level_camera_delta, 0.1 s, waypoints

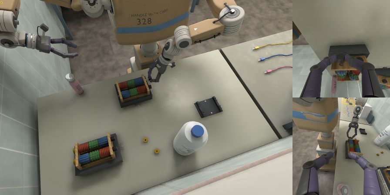R -334 593 540, 82 53 20, 31 -13 -94, 40, tips 0 -29 146, 0 28 147. L 25 806 524, -43 89 -13, 30 0 -95, 15, tips 0 15 145, 0 -16 146. Base. Camera 882, 0 90 45, 100 0 0

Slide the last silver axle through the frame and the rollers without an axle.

R501500500500500500501i500501500 L490500497500500500485t500469481i500545468 B500500500
